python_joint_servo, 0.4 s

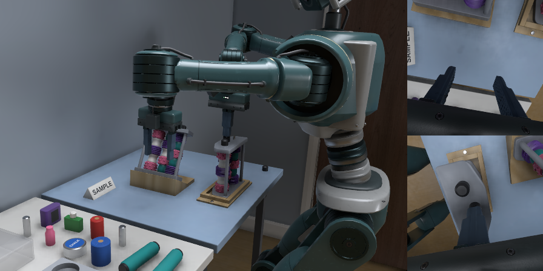R joints 101 19 -99 125 -85 80 19, 289 -20 190, 1 0 -100, 100 -7 1, 0. L joints 93 41 -100 109 -91 81 -27, 426 147 153, 1 0 -100, -100 9 -1, 60. Torso joints 381. Base. Camera -58 1092 510, 34 -90 -28, -93 -36 4
right.servo_j([1.757, 0.331, -1.724, 2.179, -1.481, 1.397, 0.330])
right.gripper.move(0.000)
left.servo_j([1.625, 0.708, -1.752, 1.908, -1.592, 1.417, -0.465])
left.gripper.move(0.060)
torso.move(0.381)
base.move(0.000, 0.000, 0.000)

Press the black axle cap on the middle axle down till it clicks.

right.servo_j([1.764, 0.519, -1.705, 2.266, -1.471, 1.400, 0.212])
right.gripper.move(0.019)
left.servo_j([1.627, 0.708, -1.751, 1.908, -1.589, 1.420, -0.466])
